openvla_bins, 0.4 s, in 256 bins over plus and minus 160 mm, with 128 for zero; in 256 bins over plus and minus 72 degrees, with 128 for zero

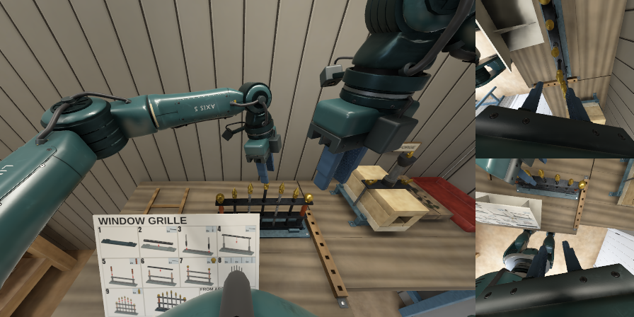R 151 30 254, 0 80 60, 94 -20 28, 30. L 85 41 450, 24 83 51, 44 -56 70, 45. Base. Camera 619, 0 -80 -60

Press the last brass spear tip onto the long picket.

128 128 128 128 128 128 71 106 115 80 128 128 128 138 128 128 128
